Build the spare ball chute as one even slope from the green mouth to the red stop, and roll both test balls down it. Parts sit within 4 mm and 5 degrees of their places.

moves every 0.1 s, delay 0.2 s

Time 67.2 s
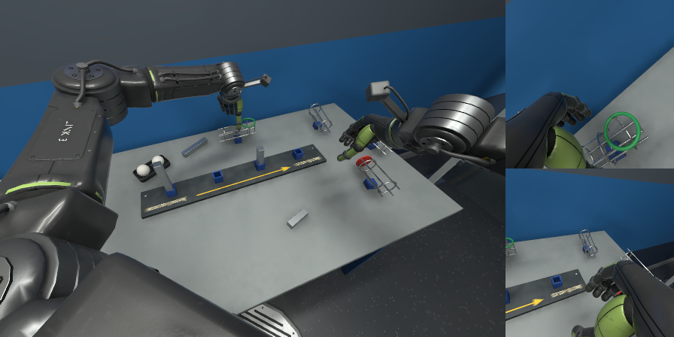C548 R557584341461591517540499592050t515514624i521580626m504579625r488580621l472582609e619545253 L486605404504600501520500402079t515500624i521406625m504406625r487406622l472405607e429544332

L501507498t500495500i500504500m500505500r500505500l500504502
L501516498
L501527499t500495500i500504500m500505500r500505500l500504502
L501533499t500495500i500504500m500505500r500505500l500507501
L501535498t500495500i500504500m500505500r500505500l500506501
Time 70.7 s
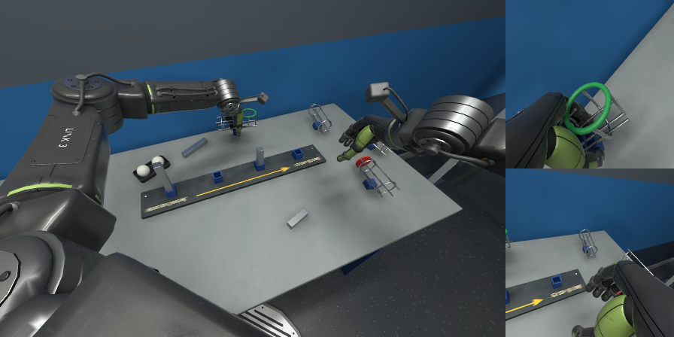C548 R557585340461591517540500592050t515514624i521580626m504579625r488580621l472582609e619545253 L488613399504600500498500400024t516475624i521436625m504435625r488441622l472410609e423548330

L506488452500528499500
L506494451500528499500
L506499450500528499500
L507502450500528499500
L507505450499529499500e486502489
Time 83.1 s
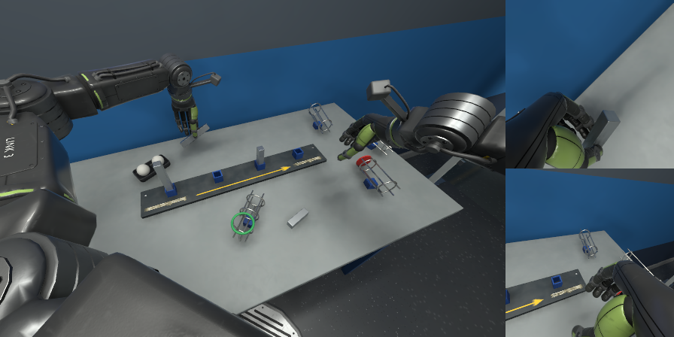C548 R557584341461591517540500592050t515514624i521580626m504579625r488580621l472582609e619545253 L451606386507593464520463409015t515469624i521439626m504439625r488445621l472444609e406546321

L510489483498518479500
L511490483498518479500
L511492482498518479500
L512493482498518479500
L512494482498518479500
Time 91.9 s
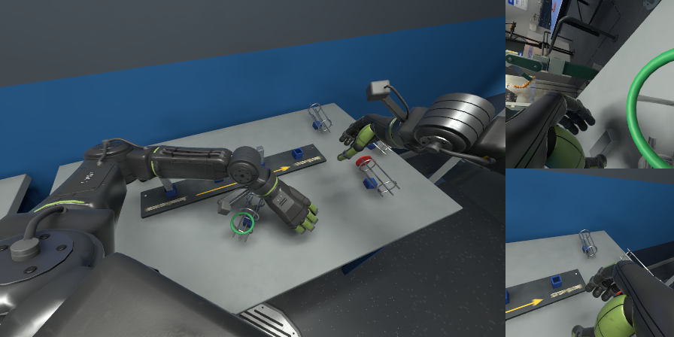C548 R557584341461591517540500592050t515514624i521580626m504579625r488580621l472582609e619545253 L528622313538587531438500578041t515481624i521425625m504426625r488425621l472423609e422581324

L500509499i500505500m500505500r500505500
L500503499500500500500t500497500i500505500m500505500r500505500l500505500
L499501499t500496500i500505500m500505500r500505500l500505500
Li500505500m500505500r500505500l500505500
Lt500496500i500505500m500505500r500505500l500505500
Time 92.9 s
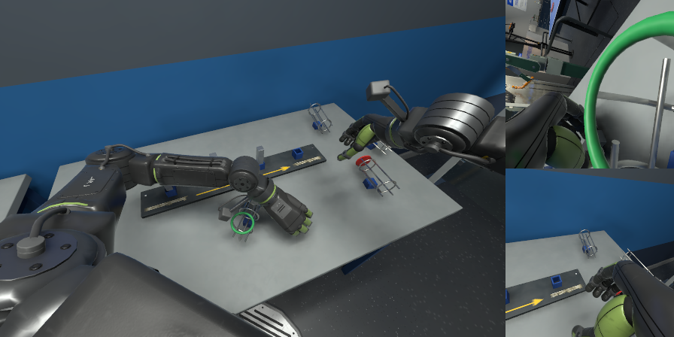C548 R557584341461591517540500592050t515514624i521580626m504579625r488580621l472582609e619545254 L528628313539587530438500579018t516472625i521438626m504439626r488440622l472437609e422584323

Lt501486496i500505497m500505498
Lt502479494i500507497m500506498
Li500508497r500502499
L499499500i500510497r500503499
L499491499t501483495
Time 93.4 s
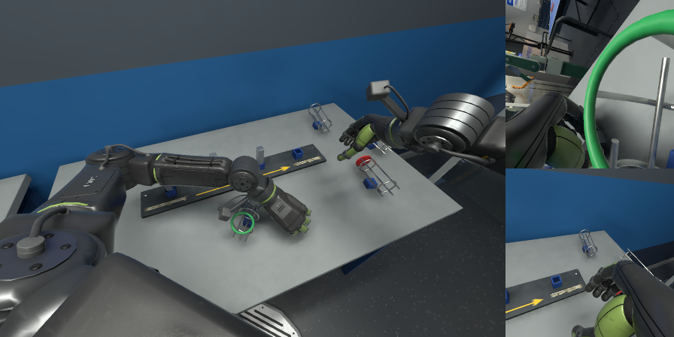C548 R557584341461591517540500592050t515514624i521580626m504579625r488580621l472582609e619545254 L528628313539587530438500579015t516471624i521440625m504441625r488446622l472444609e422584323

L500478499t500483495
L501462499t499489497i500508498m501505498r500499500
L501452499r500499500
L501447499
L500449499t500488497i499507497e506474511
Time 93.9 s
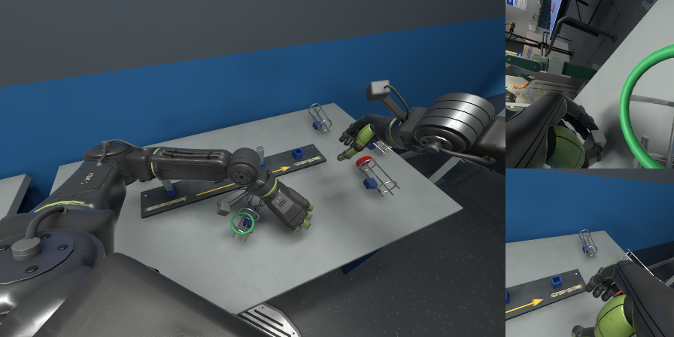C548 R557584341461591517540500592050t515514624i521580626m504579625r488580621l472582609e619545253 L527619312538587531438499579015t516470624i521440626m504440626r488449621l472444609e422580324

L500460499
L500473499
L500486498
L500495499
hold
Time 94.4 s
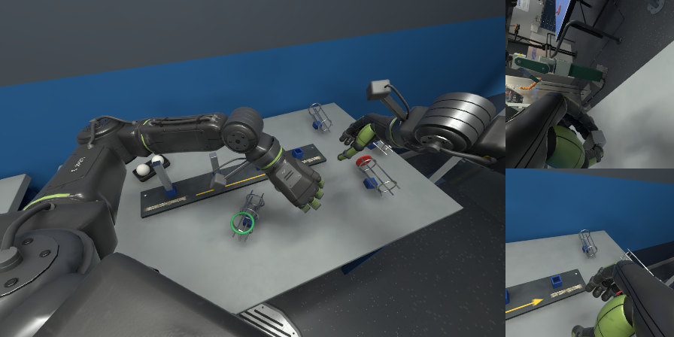C548 R557584341461591517540500592050t515514624i521580626m504579625r488580621l472582609e619545253 L527597312538587531438499579015t515471624i521440625m505440626r488448621l472444609e424569329

hold
hold
B504496500
B512488500
B520480500
B527473500
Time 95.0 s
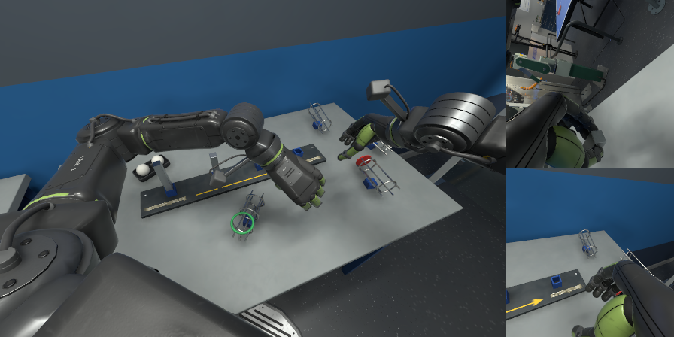C548 R557584341462591517540499592050t515514624i521580626m504579625r488580621l472582609e620545254 L528596312538587531438499579015t515471624i521440625m505440626r488448621l472444609e425569330

B534466500
B540460500
B543456500
B545454500
B547453500
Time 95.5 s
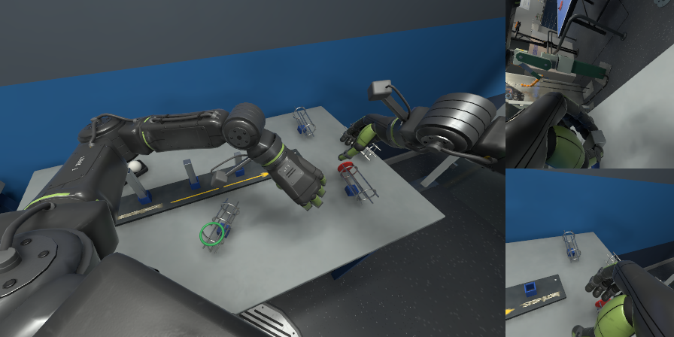C548 R558584341461591517540500592050t515514624i521580626m504579625r488580621l472582609e620545253 L528596313538587531438499579015t515471624i521440625m505440626r488448621l472444609e426569330

B547454500
B544456500
B540460500
Lt501488497i500506499m500506497 B536465500
B530471500
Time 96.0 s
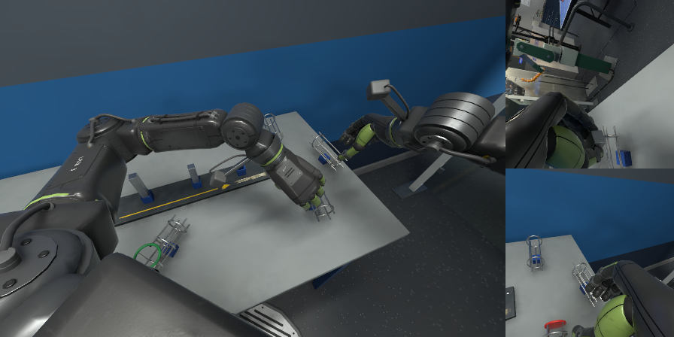C548 R557584341461591517540500592050t515514624i521580626m504579625r488580621l472582609e618545253 L527596312538587531438499579015t515471624i521440625m505440626r488448621l472444609e424569329

B522477500
B514485500
B506494500
hold
hold
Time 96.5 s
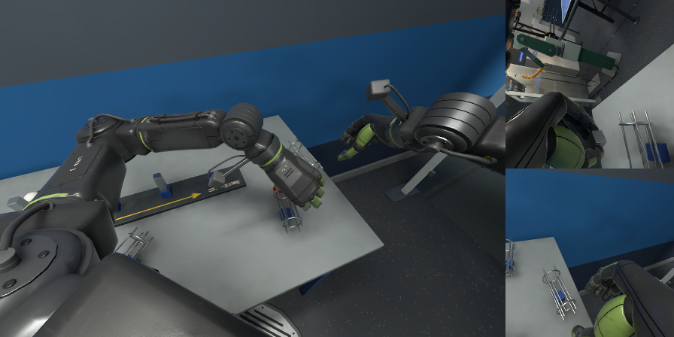C549 R556584340461590517540500592050t515514624i521580626m504579625r488580621l472582609e617545253 L526596312538587531438499579015t516471624i521440626m504441625r488448621l472444609e423569329

hold
hold
hold
hold
hold
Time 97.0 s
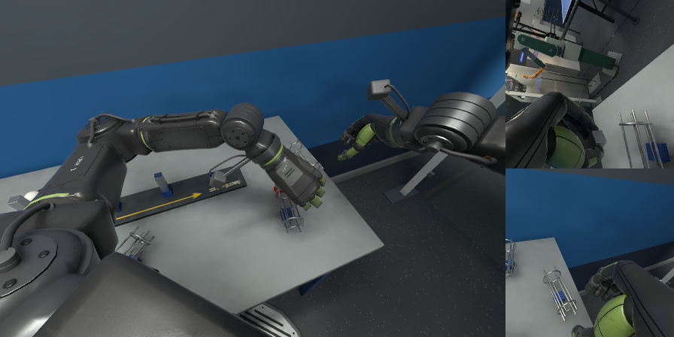C548 R557584341461591517540499592050t515514624i521580626m504579625r488580621l472582609e619545253 L528596312538587531438499579015t516471624i521440626m504441625r488448621l472444609e425569330

hold
hold
L492498505494496501500
L484497512488492503500
L477497518482489505500
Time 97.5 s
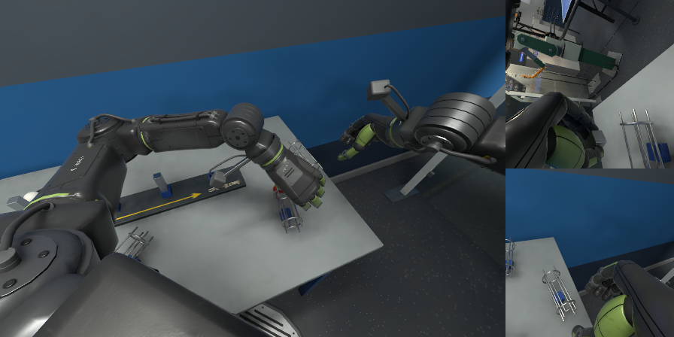C548 R557584341461591517540500592050t515514624i521580626m504579625r488580621l472582609e619545253 L527596312538587531438499579015t516471624i521440626m504441625r488448621l472444609e425569329

L474496521479488506500
L472496522479487506500
L472496521479487506500
L473497522478486505500
L473497522478486505500
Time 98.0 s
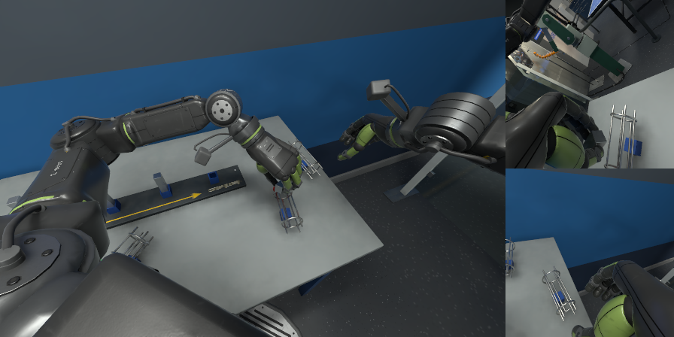C548 R557584341461591517540500592050t515514624i521580626m504579625r488580621l472582609e619545253 L515595321526596507424516563015t516471624i521440626m504441625r488448621l472444609e414568325

L472498522479487506500
L472499522479487506500e490496494
L472499521478487506500e492497495
L471499521478487506500e492496495
L471501521478487506500e495500496
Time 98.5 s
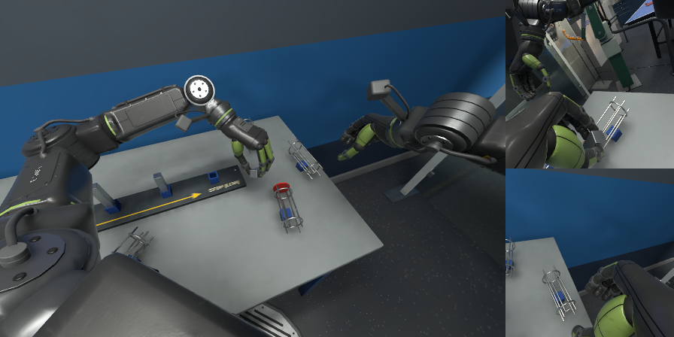C548 R557584341461591517540500592050t515514624i521580626m504579625r488580621l472582609e619545253 L500594332519594473409527532015t516471624i521440626m504441625r488448621l472444609e406567320

L472502521479487506500e497502497
L472504520478487506500t501487496i500507497e498502498
L472504520478487506500t501488497e499501499
L471506520479487507500e501501501
L472508519479487507500i499506498
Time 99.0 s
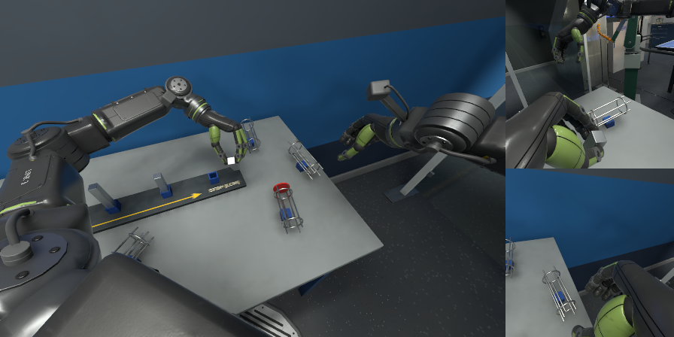C548 R557584341461591517540500592050t515514624i521580626m504579625r488580621l472582609e619545253 L485594343520578441403523498015t516471624i521440626m504441625r488448621l472444609e403567317

L475512517479488506500
L478516514481489505500
L487518508487493503500t500487496i500507498
L495517502494496502500t500488497i500506498
L499509499t500486496i500507498
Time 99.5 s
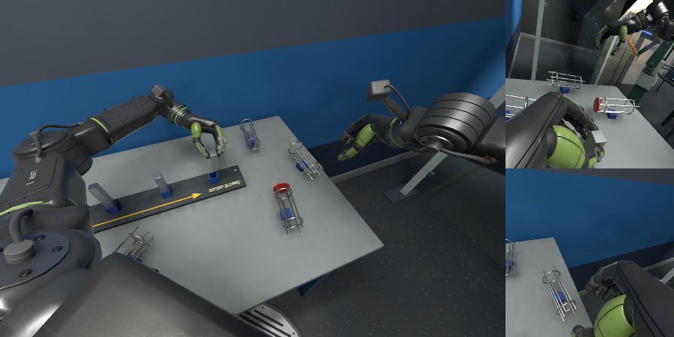C548 R557584341461591517540500592050t515514624i521580626m504579625r488580621l472582609e619545253 L471599353529553420405506469015t516471624i521440625m504441625r488448621l472444609e404569317

L500502499t500488497
hold
hold
hold
hold
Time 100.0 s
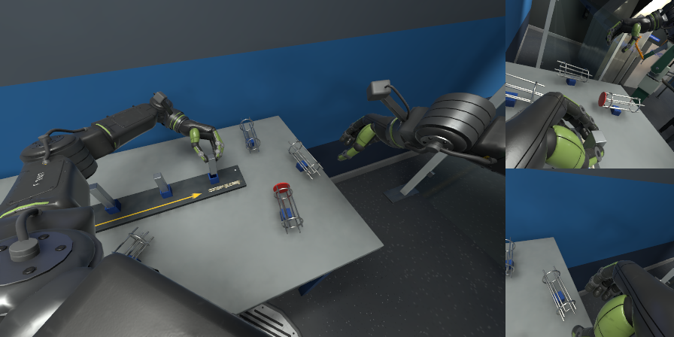C548 R557584341461591517540500592050t515514624i521580626m504579625r488580621l472582609e619545253 L470604354531549418406502465015t516471624i521440626m504441625r488448621l472444609e405571318

L501498498
L502498497
hold
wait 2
L499499499500501499500
L498500498500501498500
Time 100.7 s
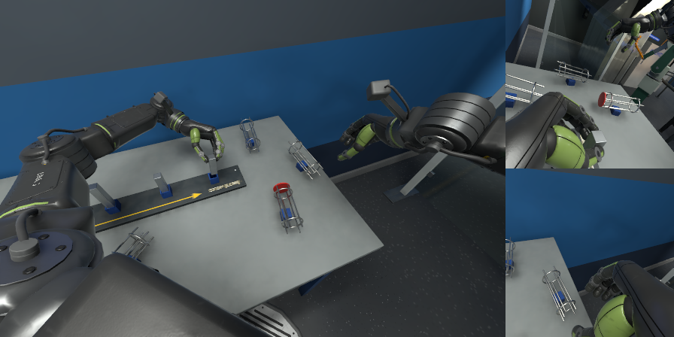C548 R557584341461591517540500592050t515514624i521580626m504579625r488580621l472582609e619545253 L470604354531549419406502465015t516471624i521440626m504441625r488448621l472444609e405571317

L497502497501501497500
L496502496501501497500
L497503497501501498500
L499504498
L500504498
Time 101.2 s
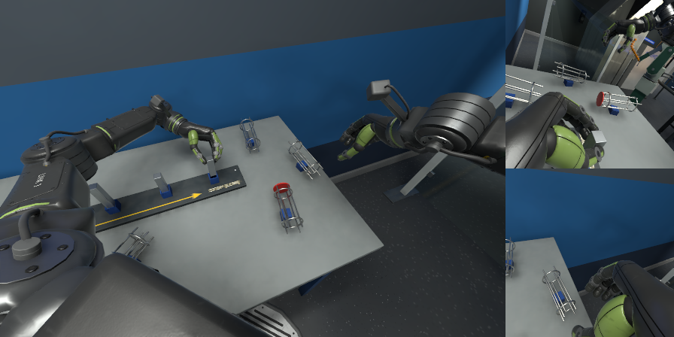C548 R557584341461591517540500592050t515514624i521580626m504579625r488580621l472582609e619545253 L468605353532548418406507467015t516471624i521440626m504441625r488448621l472444609e405572317

L501504499
L501505499
L501505498
L500504498
L500504499
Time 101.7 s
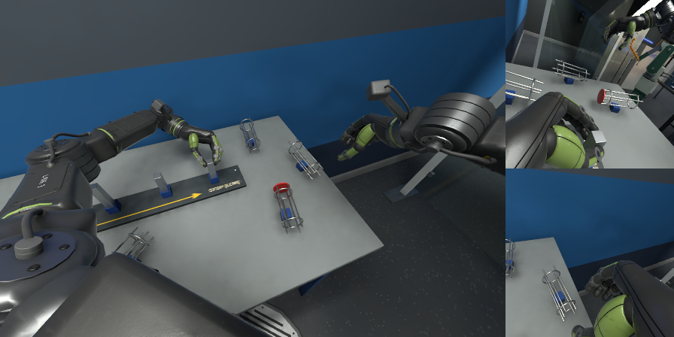C548 R557584341461591517540500592050t515514624i521580626m504579625r488580621l472582609e619545253 L468608353532548418406507467015t516471624i521440626m504441625r488448621l472444609e405573317

L500504499
L500505498
L500505498
L500504499
L501504499
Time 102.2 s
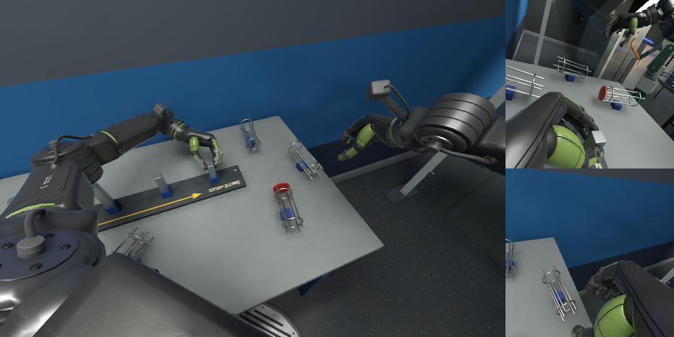C548 R557584341461591517540500592050t515514624i521580626m504579625r488580621l472582609e619545253 L468611353532548418406507467015t516471624i521440626m504441625r488448621l472444609e406575317

L501505498
L500504498
hold
Lt499486496m500506497
Lt499484495i499508497m500507497
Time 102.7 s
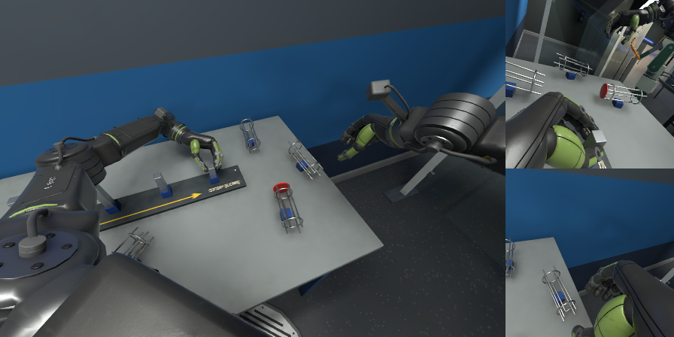C548 R557584341461591517540500592050t515514624i521580626m504579625r488580621l472582609e619545253 L468613353532548418406508467015t517471624i521440626m504441625r488448621l472444609e407576318

Lt500483495i499509497r500501500
Lt500490498i500505499m500504499
L500500499t500499500i500501500m500501500r500499500
L500500500t500502500i500498500m500498500r500497500l500498500
L500499500t500504500i500496500m500496500r500495500l500495500
Lt499509499i500489499m500489499r500486500l500486500
L500498499t499520499i500478499m500480499r500475501l499477500
Lt499519500i500478500m500477500r500471501l500476501
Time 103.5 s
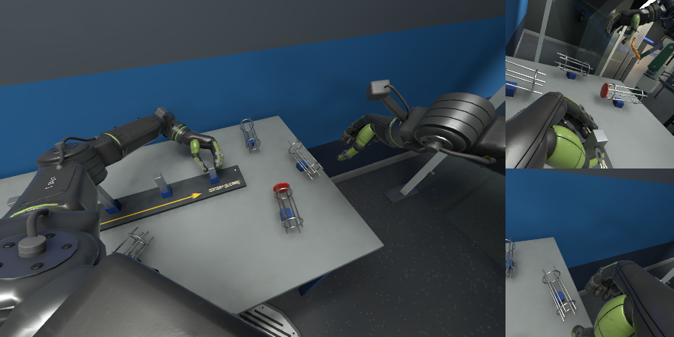C548 R557584341461591517540500592050t515514624i521580626m504579625r488580621l472582609e619545253 L468614354532548418406507467021t517473625i521437626m504438625r488445621l472441609e407576318

Ll500480499
Lt499505500i500494500r500489500l501490499
Ll501496499
L499496502
L496490511500501499500
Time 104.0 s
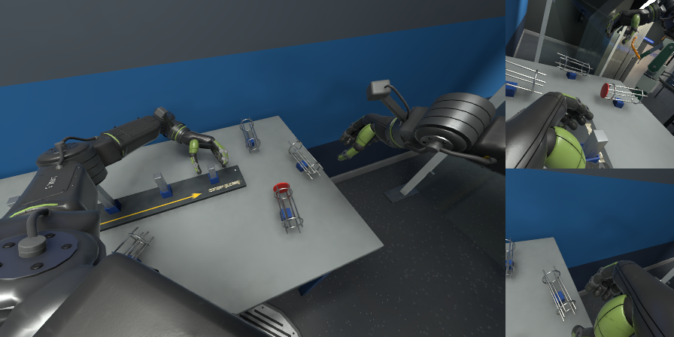C548 R557584341461591517540500592050t515514624i521580626m504579625r488580621l472582609e619545253 L468614354532548419406507467064t515493624i521413626m504413625r487414622l472413610e407576318

L499481514503501500500
L510471506510502502500e496482504
L523468493516502505500e483480495
L536471479520503506500e480486489
L544477469523503506500
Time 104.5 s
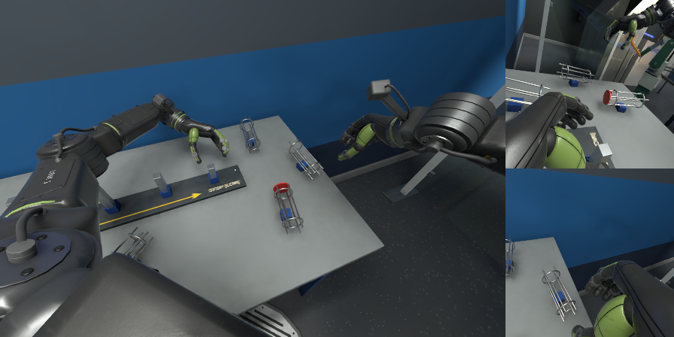C548 R557584341461591517540500592050t515514624i521580626m504579625r488580621l472582609e619545253 L470605358529556423405508470065t515493624i521413625m504413625r487413622l472411609e409572320

L549483464524503506500
L551487461524503507500
L552490459525504507500
L552494458525504506500
L552497456525504506500e523494518
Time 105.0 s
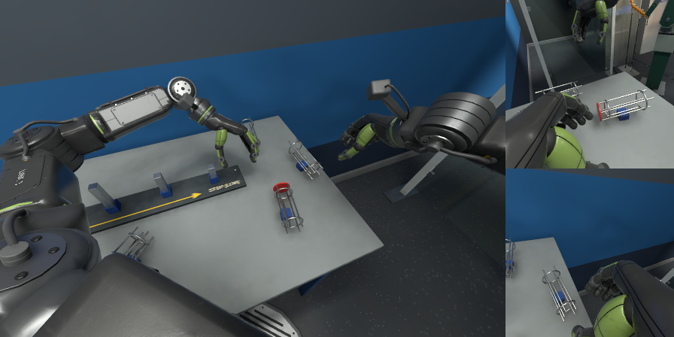C548 R557584341461591517540500592050t515514624i521580626m504579625r488580621l472582609e619545253 L493597341516587453402507479065t515493624i521413625m504413625r487413622l472411609e401566317

L551501456525504507500
L549506457524504507500
L543511462521503505500
L527515476514502503500
L512515489508501502500
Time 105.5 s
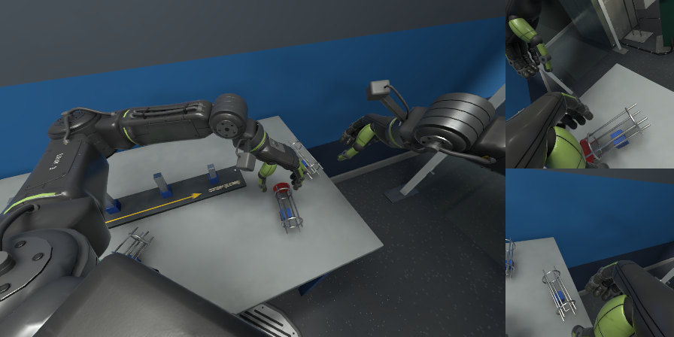C548 R557584341461591517540500592050t515514624i521580626m504579625r488580621l472582609e619545253 L519600321502600496401501489065t515493624i521413625m504413625r487413622l472411609e416564327

L503510496
hold
hold
L499499500
hold
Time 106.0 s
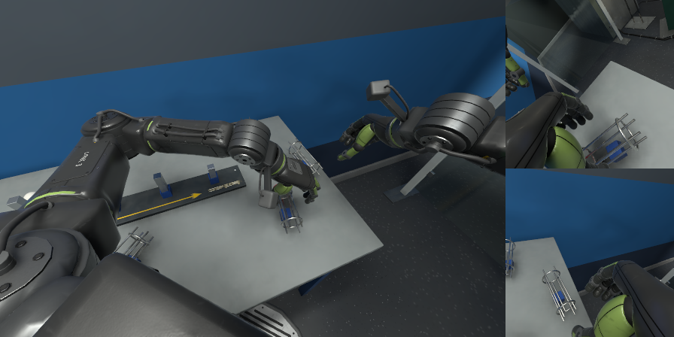C548 R557584341461591517540500592050t515514624i521580626m504579625r488580621l472582609e619545253 L524605317499600506401500490065t515493624i521413625m504413625r487413622l472411609e427567331

hold
L499500500
hold
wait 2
L500507499t500494500i500505500m500505500r500504500l500503500
L500516500
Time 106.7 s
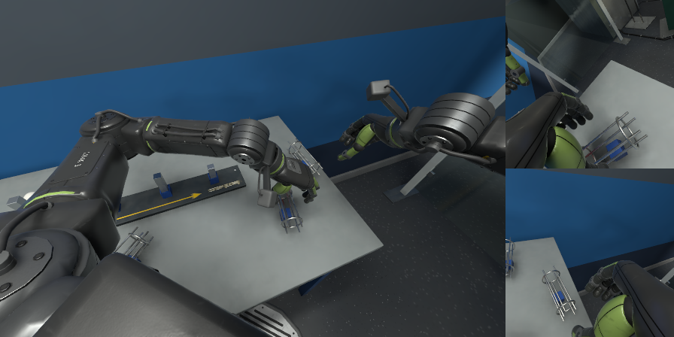C548 R557584341461591517540500592050t515514624i521580626m504579625r488580621l472582609e619545253 L524605317499600506401500490065t515493624i521413625m504413625r487413622l472411609e427567331

L499527501t500494500i500505500m500505500r500504500l500503500
L498534501t500495500i500505500m500505500r500505500l500504500
L499535500t500496500i500505500m500505500r500505500l500504500e498515495
L499532500t500496500i500505500m500505500r500505500l500504500e499514495
L499524500t500496500i500505500m500505500r500505500l500504500e499511496
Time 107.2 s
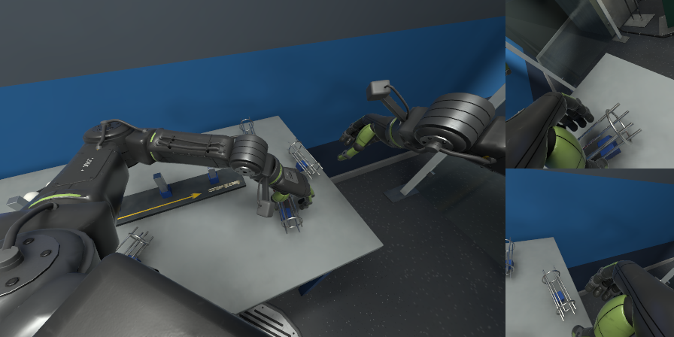C548 R557584341461591517540500592050t515514624i521580626m504579625r488580621l472582609e619545253 L524616318499600506401500490053t515487624i521419625m504419625r487418622l472415609e425572329

L499516500i500505500m500505500r500506500l500504500e500507497
L499508499t500496500i500505500m500505500r500506500l500504500
Li500505500m500505500r500506500l500504500
L500499499t500496500i500505500m500505500r500506500l500504500
Lt500496500i500505500m500505500r500506500l500504500
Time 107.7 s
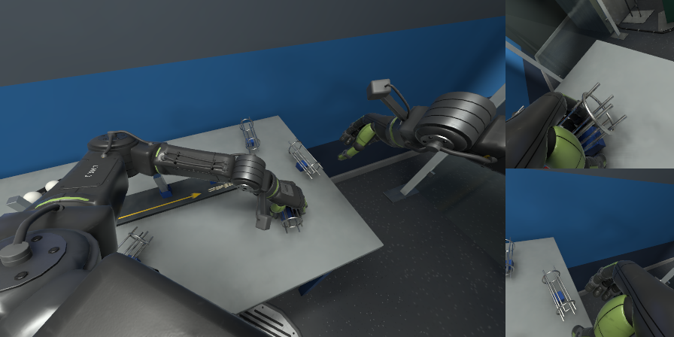C548 R557584341461591517540500592050t515514624i521580626m504579625r488580621l472582609e619545253 L524627318499600506401500490039t515481624i521427625m504427625r487426622l472422609e425577327

Lt500496500i500505500m500505500r500506500l500504500
Lt500496500i500506500m500505500r500506500l500504500
Lt500496500i500506500m500505500r500506500l500505500
Lt500501500i500501500m500503500r500506500l500505500
Lt500494499i500503499m500501499r500503499l500509500
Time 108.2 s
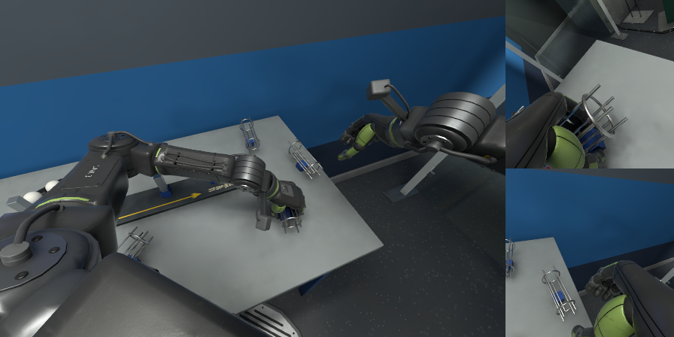C548 R557584341461591517540500592050t515514624i521580626m504579625r488580621l472582609e619545253 L524627318500600506401500490027t515476624i521434626m504434626r487435622l472428609e425577327

Lt501487497i500506498m500502499
Lt501481495i500508497m500503498l500504500
Li499509497
L500497499t500482495i499511497m500505498r500502500l501502499
L500487499
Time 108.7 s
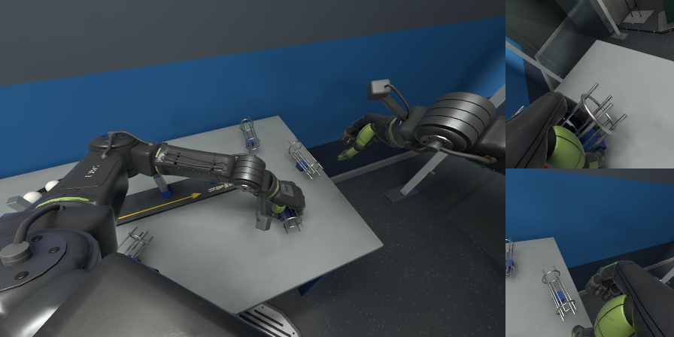C548 R557584341461591517540500592050t515514624i521580626m504579625r488580621l472582609e619545253 L524627318499600506401500490024t516475624i521436626m504436625r487440621l472436610e425577327

L500476500500501500500
L495469503500507500500t499483496m500504499l501500500
L488466506500515500500
L478464512500522500500
L469465517500526501500
